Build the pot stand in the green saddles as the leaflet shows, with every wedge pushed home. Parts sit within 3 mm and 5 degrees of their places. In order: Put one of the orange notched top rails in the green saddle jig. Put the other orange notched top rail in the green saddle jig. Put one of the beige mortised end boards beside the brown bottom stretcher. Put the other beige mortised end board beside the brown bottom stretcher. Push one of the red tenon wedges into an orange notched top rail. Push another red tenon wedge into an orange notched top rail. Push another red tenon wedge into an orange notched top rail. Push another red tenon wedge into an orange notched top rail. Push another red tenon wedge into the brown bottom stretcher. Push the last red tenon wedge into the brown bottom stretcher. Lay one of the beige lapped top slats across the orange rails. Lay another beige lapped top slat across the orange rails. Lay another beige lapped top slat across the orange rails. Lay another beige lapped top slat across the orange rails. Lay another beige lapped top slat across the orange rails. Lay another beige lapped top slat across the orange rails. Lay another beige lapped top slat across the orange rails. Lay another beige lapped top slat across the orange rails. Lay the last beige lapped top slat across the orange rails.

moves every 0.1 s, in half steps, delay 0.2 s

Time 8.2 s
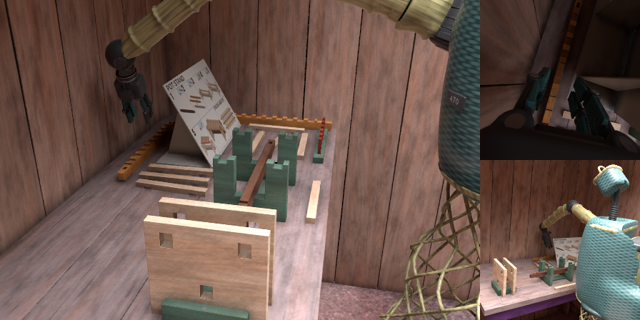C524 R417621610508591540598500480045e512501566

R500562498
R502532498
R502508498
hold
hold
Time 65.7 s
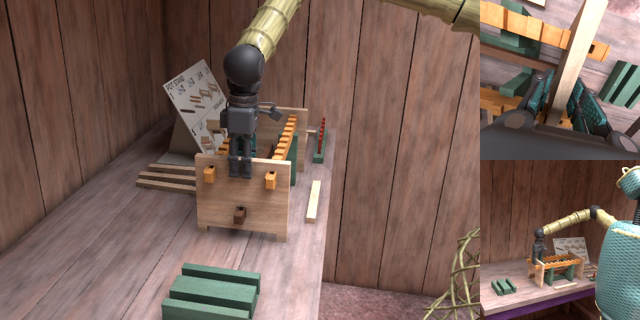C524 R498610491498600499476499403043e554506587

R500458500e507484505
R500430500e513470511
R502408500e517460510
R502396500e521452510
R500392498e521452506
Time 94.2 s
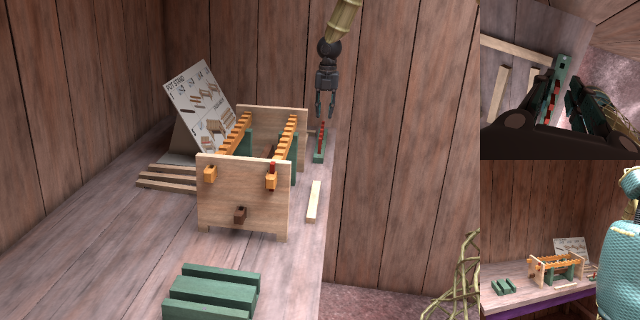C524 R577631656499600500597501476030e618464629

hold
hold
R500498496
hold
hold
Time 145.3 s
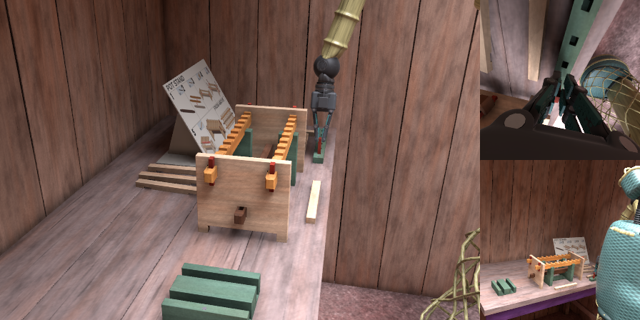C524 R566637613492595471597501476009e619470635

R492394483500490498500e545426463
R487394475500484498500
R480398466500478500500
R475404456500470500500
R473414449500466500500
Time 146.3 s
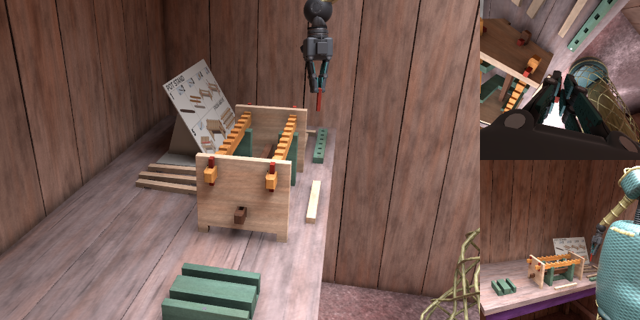C524 R557591597501596470599503514009e633444617

R470468441498462502500
R470472443498462502500
R468474445498464502500e475508492
R468478445498464502500e473510493
R470480445498462502500
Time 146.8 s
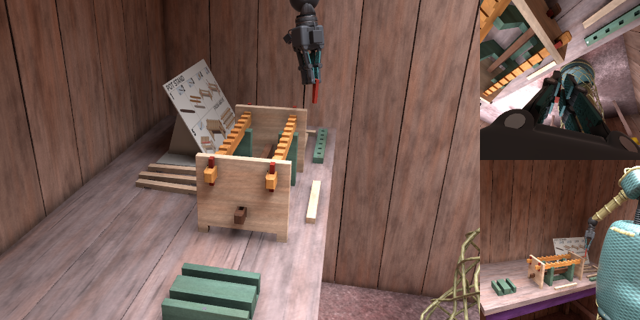C524 R549581582510595472588505548009e627442611

R470482445496462502500
R470484445496462502500
R470488445498464500500
R470488445498464500500
R470490443498464502500
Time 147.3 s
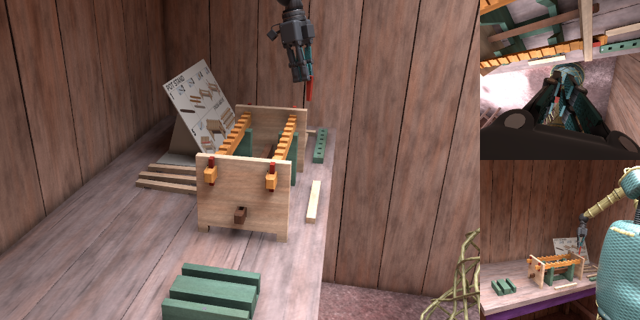C524 R541576567518595476565507575009e619445607

R470490445496462502500e460518482
R470492445496462500500e458522482
R468494445498464500500e457520476
R468496445498464500500
R470496443496462502500
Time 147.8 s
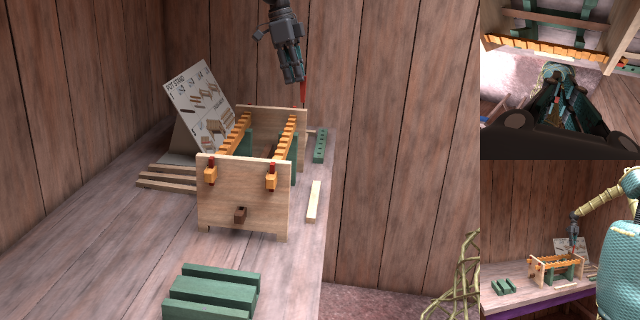C524 R533573552525595481535509593009e608448601

R470496445496462502500
R470498445498464500500
R468498445498464500500
R468500443498464500500
R470500445496462500500
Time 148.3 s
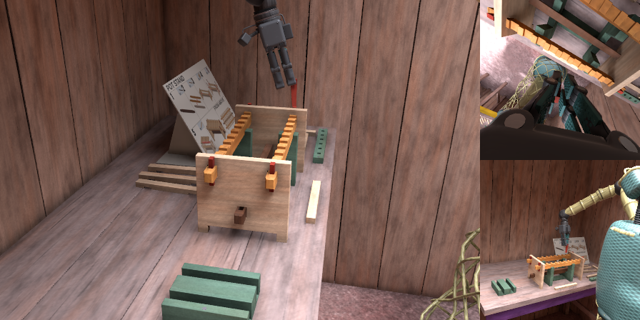C524 R524572535530595490498511599009e594454589

R472500445496462500500e460528466
R470500445498462500500e460528466
R470502445498464500500e462526460
R468504445498464500500
R470504445498464498500
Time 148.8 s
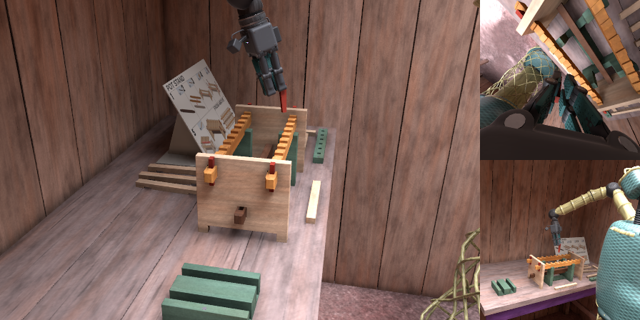C524 R515572520532595499463513592009e583461579

R470504445498462498500
R470506445498462500500
R470508443498462500500
R470508445498464498500
R470510445498464498500e469536453
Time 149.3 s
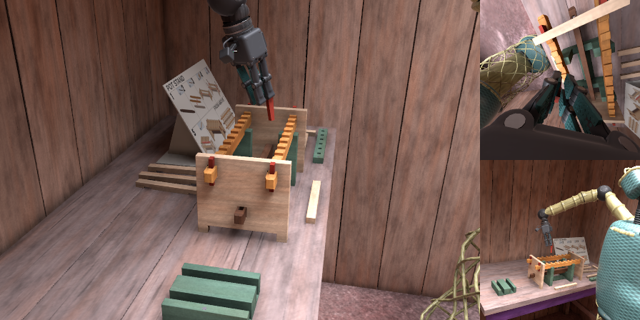C524 R507573506532594509434515573009e574468565

R468512447498462498500e471538453
R470514445498462498500e473538449
R477512456498472500500
R490506479500486502500
hold
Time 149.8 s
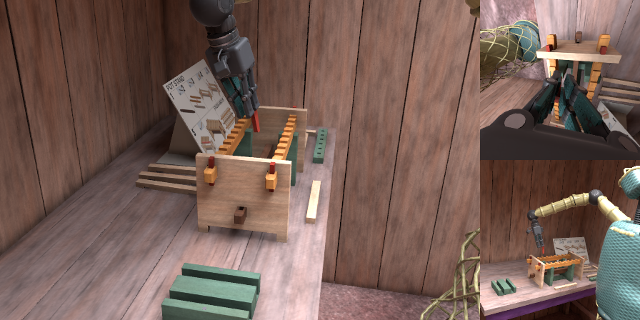C524 R499576491529594518413518546009e567478551

hold
hold
R500500498
hold
R500500498
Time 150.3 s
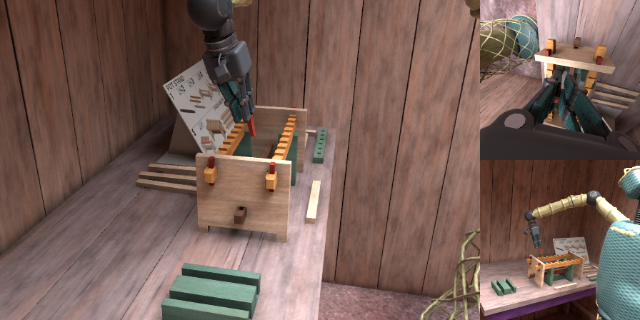C524 R498577490528594519412517544009e567478551

hold
hold
R488512477500484498500
R475526456498470498500
R473546450500470498500
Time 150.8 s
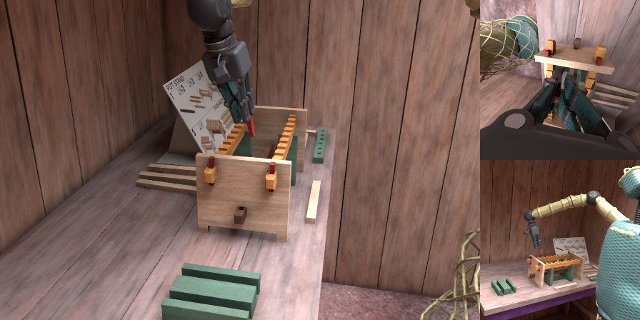C524 R498577489528594519411518543009e566480549

R478558462500476500500
R490578481e478552478
R500596496e477556492
R500608502e477558494
R500604500500498500500e481558492
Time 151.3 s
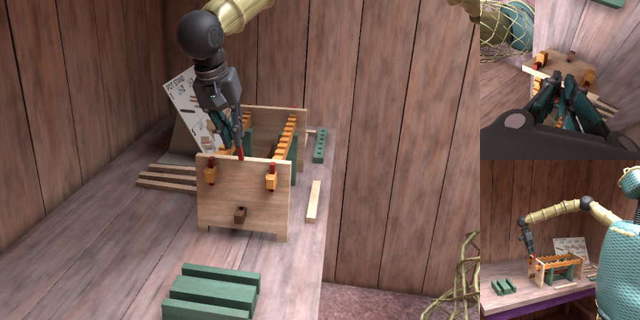C524 R493593480525594524405519524009e560494540

R502586498
R502566498
R502532500
hold
R500498500
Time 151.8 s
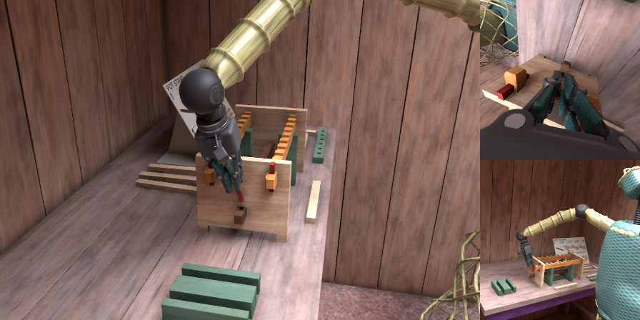C524 R492615480525594524405520523009e556505537

hold
R500500500
R502504502
R503508506
R503510506
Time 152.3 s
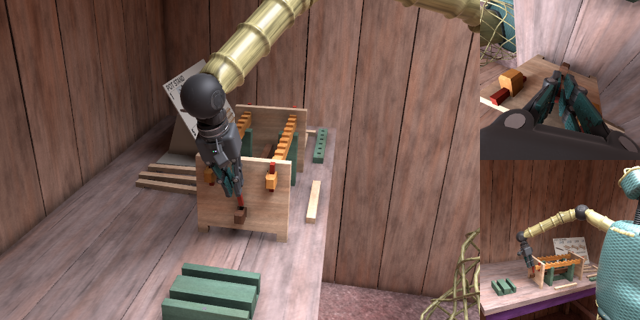C524 R492616480525594524405519523009e556505537

R500510504
R500508502
R500508502
R500506502
R496504500
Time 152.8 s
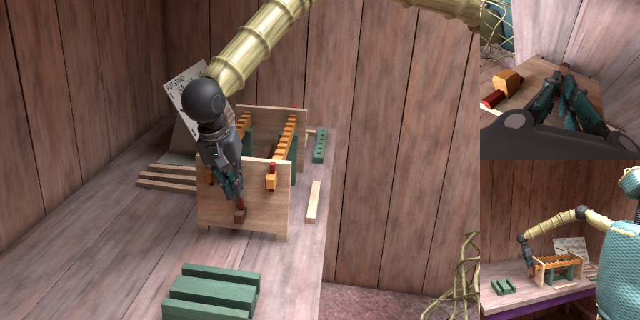C524 R493619481525594524405519523009e556506538

R494502501500500502500
R498502500501500506500
R506500499503500514500
R510498499504500518500
R510498497504500518500
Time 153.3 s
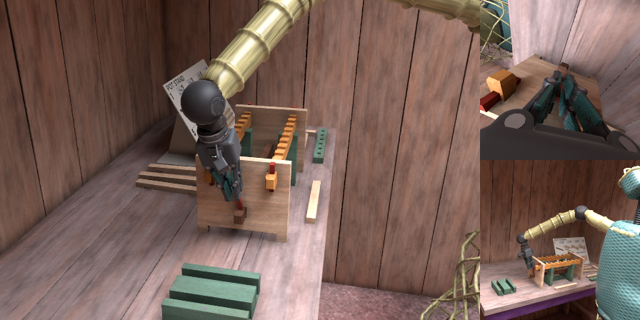C524 R492620481524594524404518523009e556506537

R510502497503500514500e508474497
R510502497503500514500e508476495
R508502499503500512500
R506500499503500508500
R504502500
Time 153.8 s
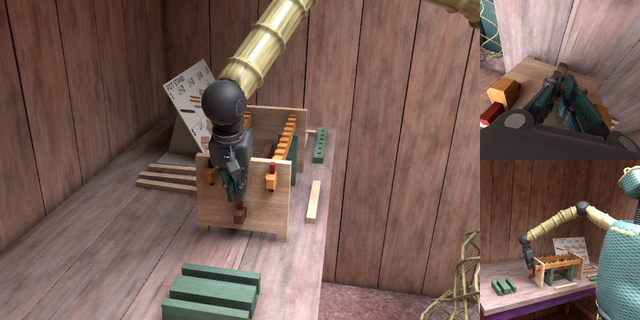C524 R495620481508596528403501524009e559497536

R500506500500500500500
R500510500498500500500
R500510500
R502510500
R502512500498500500500
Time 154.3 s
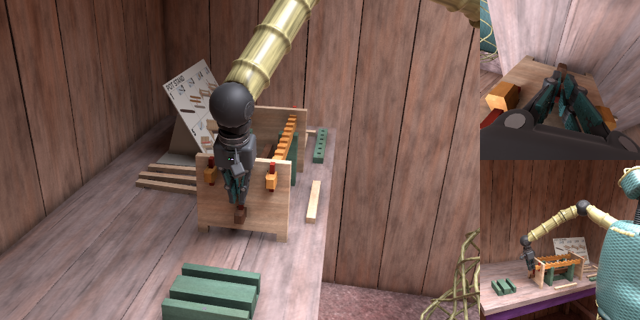C524 R495622481506596528403499524009e559497535

R500512500
R500512500
R500510500
R502510500
R500512500
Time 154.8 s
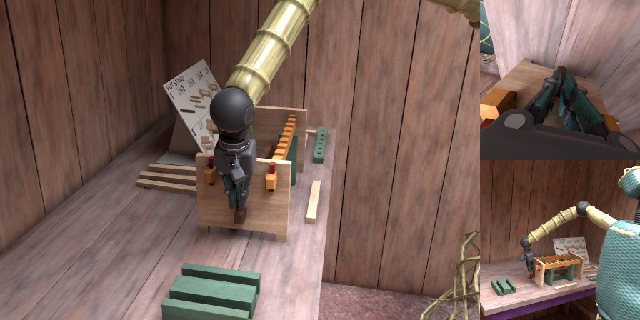C524 R495625481506596527403499524009e558498535

R500514500
R500514500500500500500
R502512500502500500500
R502512500
R500512500500500500500
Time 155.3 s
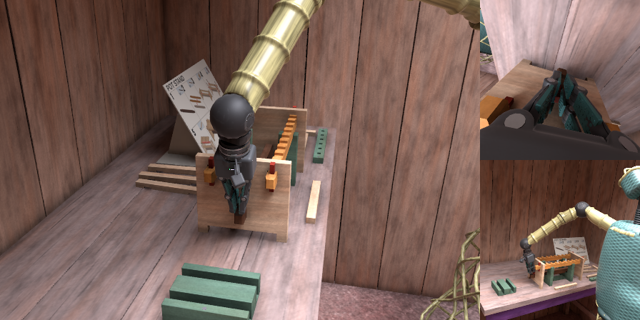C524 R495627481506596528403499524009e558500534

R500510500
hold
hold
hold
R500502500500500500521
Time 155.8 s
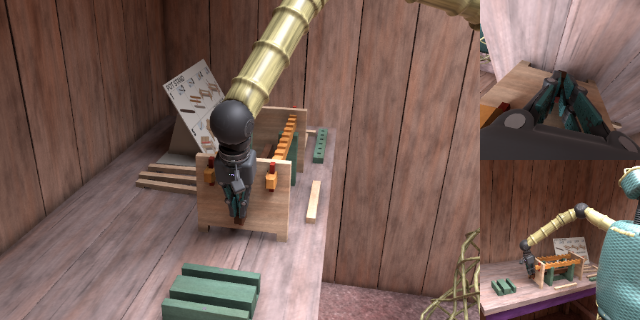C524 R495630481506596529403499524009e557502533

hold
hold
hold
R502494498
R499476488e502492502
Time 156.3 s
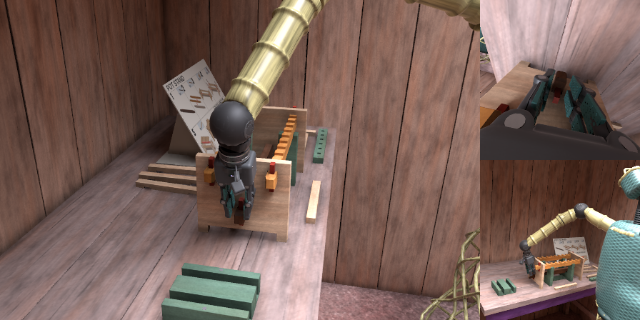C524 R495630481506596529403499524030e557502533

R496454482e506480499
R497428486e512462503
R500412496e517448510
R502402500e522440516
R502396504e524438518
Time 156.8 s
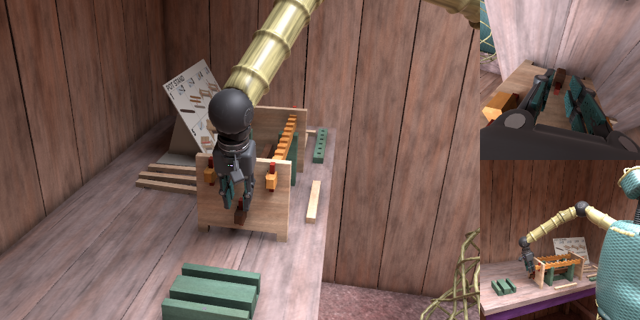C524 R495621478506596529403499523030e559497533

R507394511e527436527
R516398522498500498500
R533414543496500500500
R547434564494500501500
R556458577492502501500e542442594
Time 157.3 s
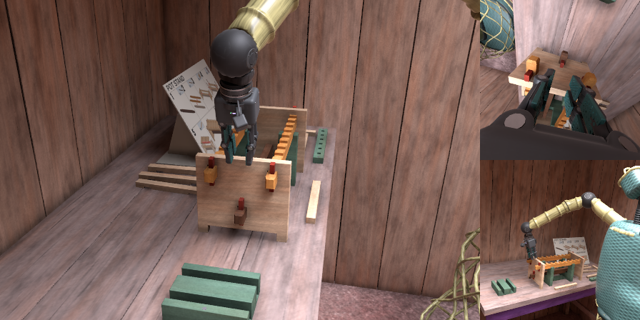C524 R498591482506596527403499523030e568475544

R561480584490502501500e543454602
R563498588492500501500e542462600
R565508586492500499500e540472594
R565516584492500499500e540480592
R563522584492500501500e541484590
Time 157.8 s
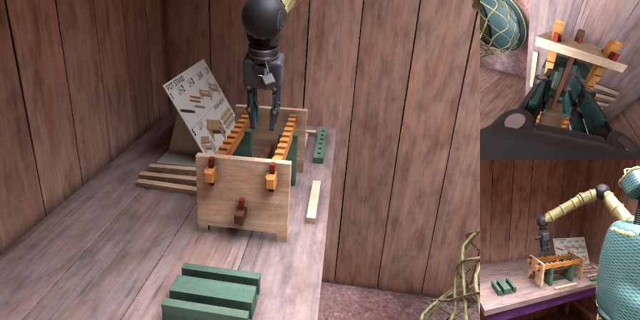C524 R513584503503598520403498523030e580462569

R563528584492500501500e541490588
R563530582492500501500e543494586
R560532580492500501500e543500584
R560536580492500501500e543504582
R560540580492500501500e542508578
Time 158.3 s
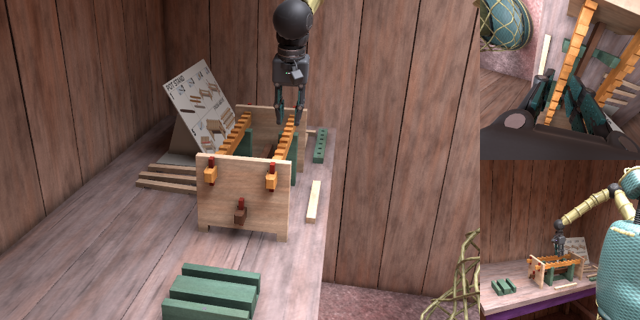C524 R530591526501599512403499523030e591460593

R560542578492500501500e542512576
R558550575492500501500e537518571
R553560571494500501500e529524563
R549570563494500501500e517530553
R542578554e504536540
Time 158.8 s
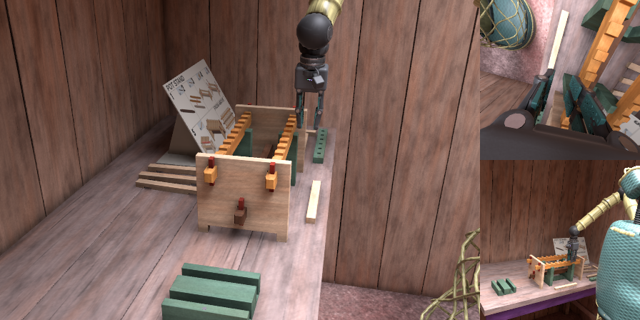C524 R546603547500600504403499523030e601464613

R532590541496502500500e484544524
R521596528e467548507
R512600515e449552491
R507600505e442556482
R502580500500498502500e452548483
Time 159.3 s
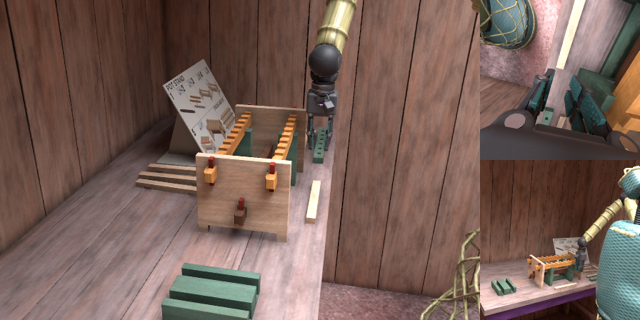C524 R555627559500600500403500524030e595477618

R502558500
R500526500
R500508498
hold
hold
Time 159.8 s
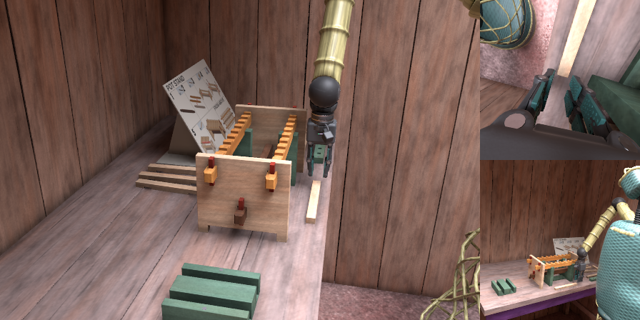C524 R555644559499600500403499523030e587485615

hold
hold
R500498502
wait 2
R500502500500502500504
R500516498
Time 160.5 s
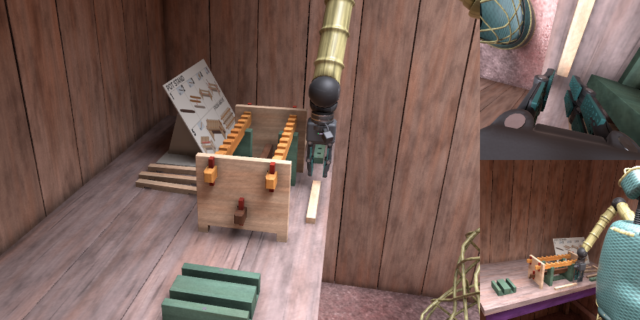C524 R555643559499600500403499523030e588485615

R500530498
R500536498
R500530500
R502516500e492518499
Re501508506
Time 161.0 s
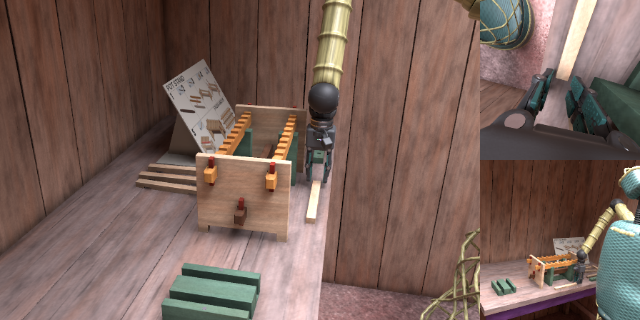C524 R555649559499600500403499524034e584488614

R500500500
hold
R500500498500500500466
hold
hold
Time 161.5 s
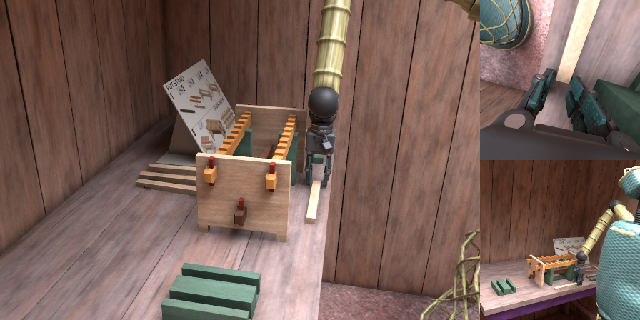C524 R555651559499600500403499524034e584491614

hold
R500494500
R500472500
R500446500
R500418500e546444517
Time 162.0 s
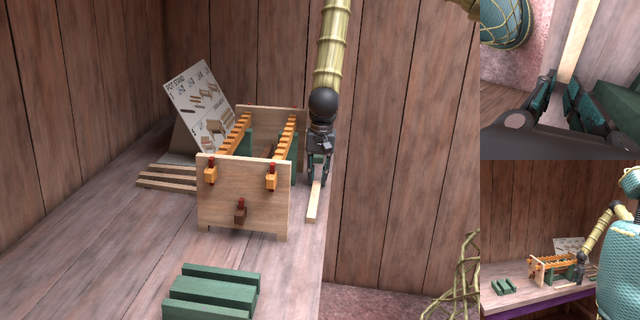C524 R555651559499600500403499524023e584490614

R500400498e559436522
R498394498500498498500e565436526
R493394495500496498500e563444522
R483394490500492498500e558454520
R472398483500486496500e546466515
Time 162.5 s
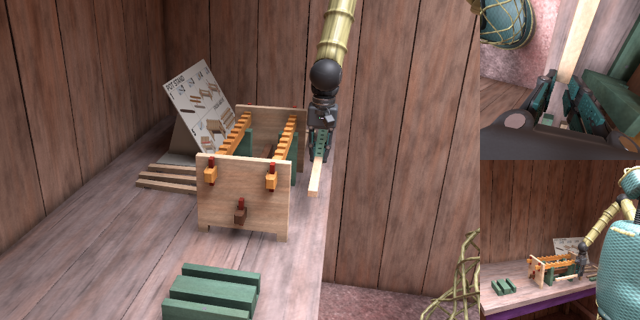C524 R555626559499600500403499523023e600472619

R457408474500480496500e527480507
R442418468500474496500e506492499
R434432461499468494500e487502489
R429446457499464494500e470512481
R425462455500462496500e459518474
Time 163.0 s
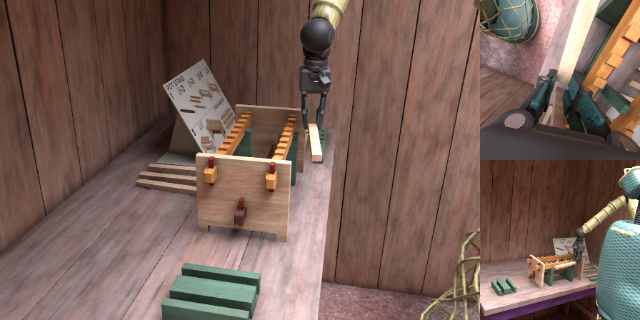C524 R544601553501600500400501505023e605467620

R423472456500464496500e453522469
R425482457500464496500e448526465
R427486457500464496500e448526461
R427486457502464498500e447526457
R429488457502464498500
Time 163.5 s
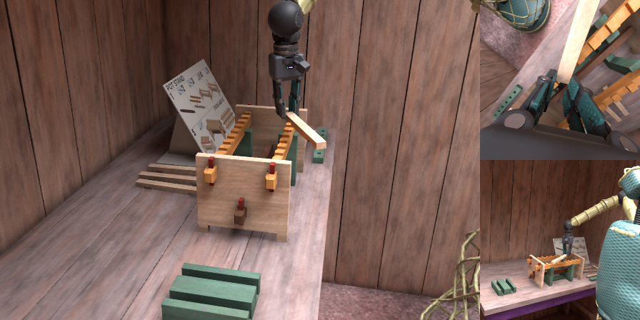C524 R524592542506600502405507471023e592473611

R427488457502462498500
R427490457502462498500
R427492457502464498500
R427492457502464498500e452534447
R427494457504464498500e454536444
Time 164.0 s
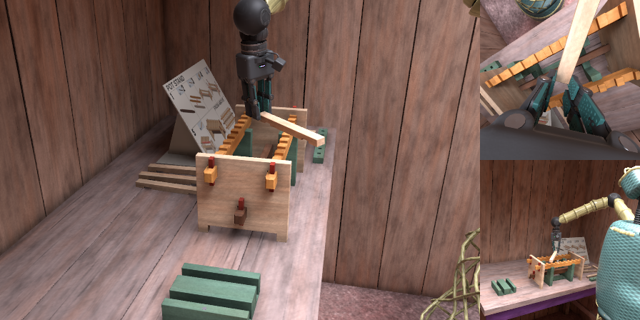C524 R505589530508599507421511440023e579480597

R427498457504464498500
R427500457504464498500
R427502457504464500500
R427508457504464500500
R427514457504464500500e463548431
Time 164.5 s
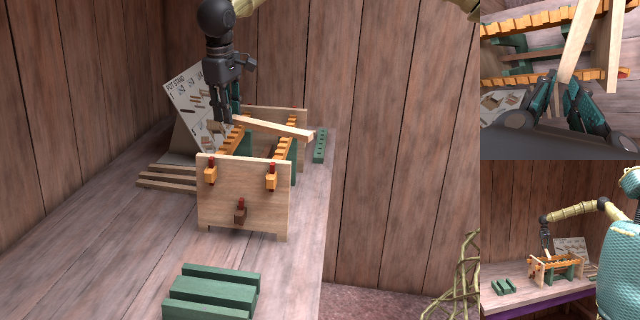C524 R485588519509599513446515418023e567490580

R429528459504464502500e463556433
R436540464504468502500
R457548474502478502500
R478546486500488502500
R494528497
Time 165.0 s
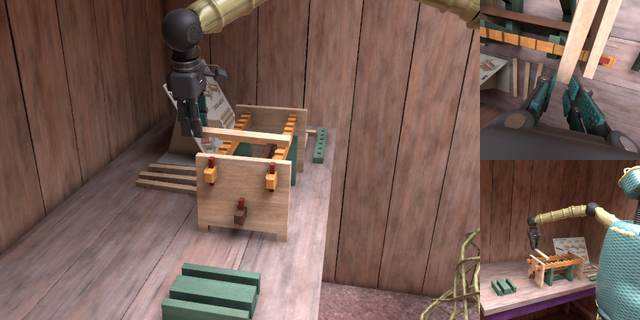C524 R467595508505598518474519405023e558504562

R498508500
hold
hold
hold
R504504502
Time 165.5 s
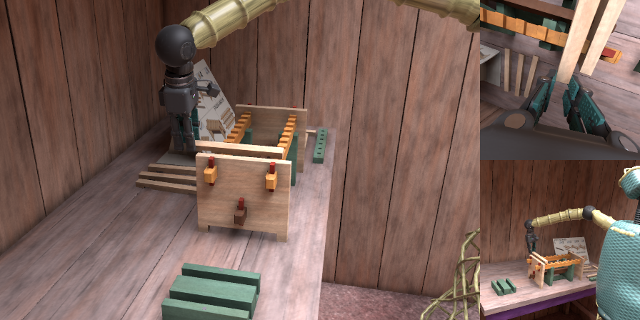C524 R465600507503598518477519405023e557506561

R506508499
R506508497
R504508498
R502510500
R502510498
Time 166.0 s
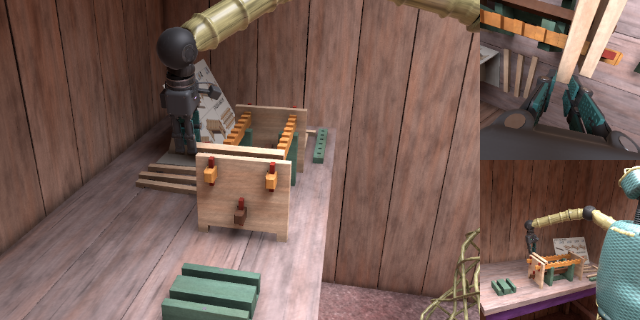C524 R466601507503598518477518405023e557506562

R499504494
R500502496492500501500
R502504500482500504500
R503508506477500506500e508512563
R503508508475500507500
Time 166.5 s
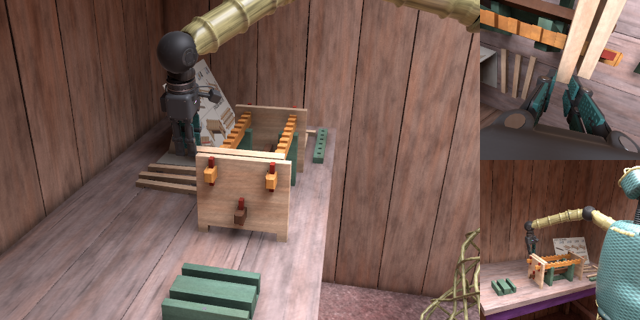C524 R466603506503599517477517404023e557507562

R503506506480500504500
R500500502490500501500
hold
hold
hold
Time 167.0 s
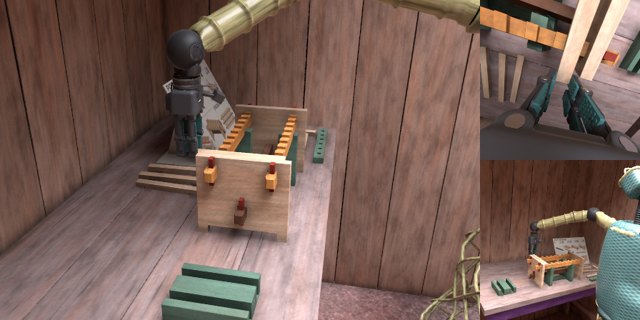C524 R466605507499600499476499403023e559510575

hold
R500500500500500500510
R500500500500498500509
hold
R502500500500500500500
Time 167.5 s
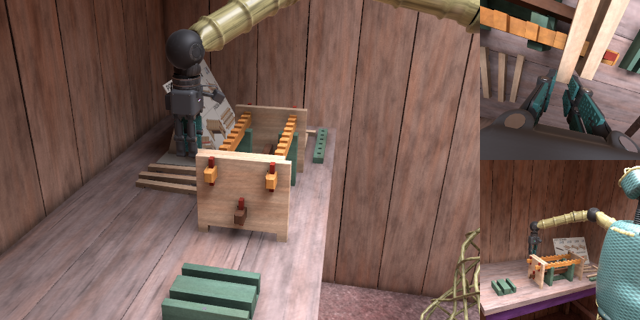C524 R466605507499600499476499403031e559510575

R498500500
R484500504
R473500509
R480500520
R495500529
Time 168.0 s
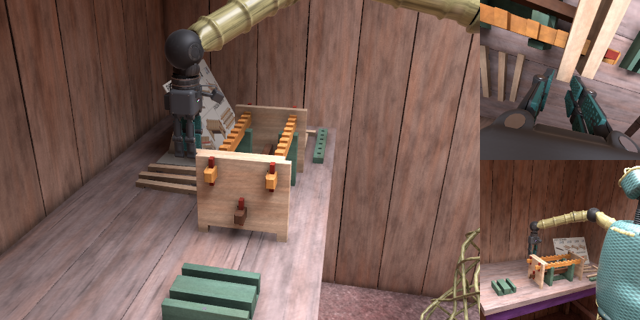C524 R465605508499600499477499403032e558510574

R511498527
R520498516
R522500504
R520500496
R516498496
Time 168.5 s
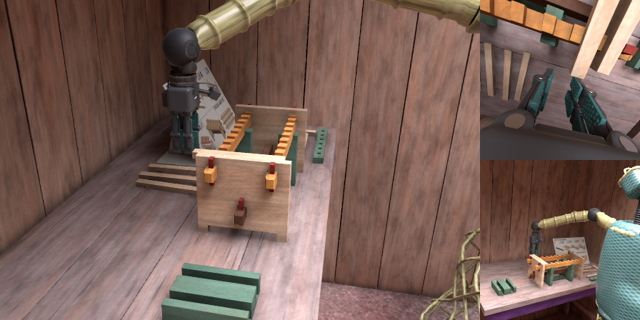C524 R465605514499600499477499403032e560509578

R514498497
R510502497e501506508
R506506497e501508506
hold
hold
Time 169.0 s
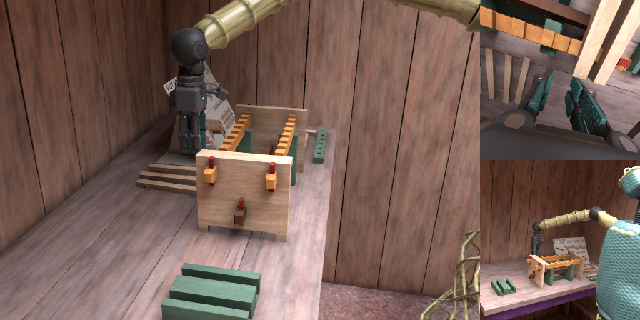C524 R468605513499600499477499403032e560509580

hold
hold
R489508513
R475520529500502500500
R465542548
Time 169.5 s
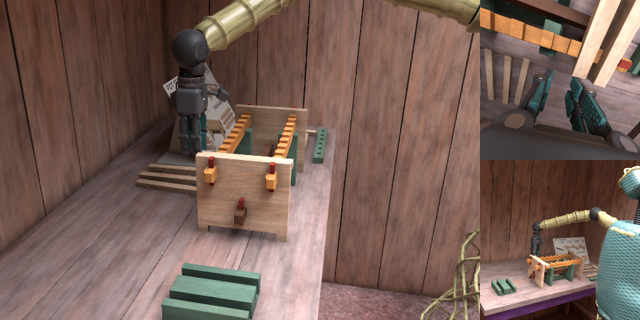C524 R468606513499600499477499403032e560509580

R460558562500504500500
R459568573
R457568575500504502500e491564509
R457570575502504502500e494566505
R457570575502504502500e491566495
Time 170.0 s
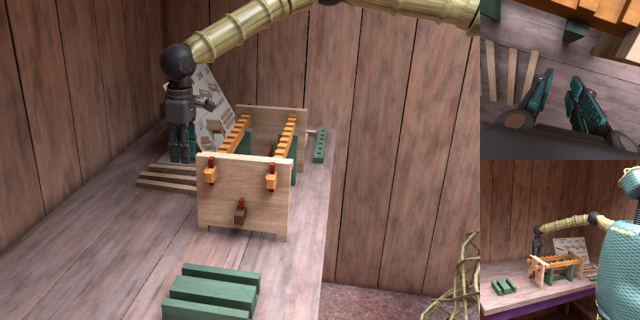C524 R459617526500600499475499403032e558519581

R457570573500504502500e491572491
R459566571500504502500
R466558560502504502500
R474540543
R486520522
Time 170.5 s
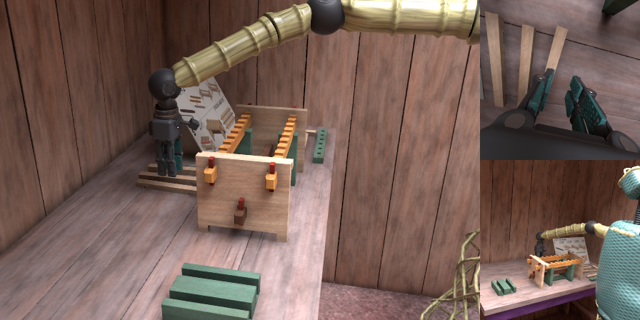C524 R447636547500600499471499404032e556539579

hold
R500500500
hold
hold
hold
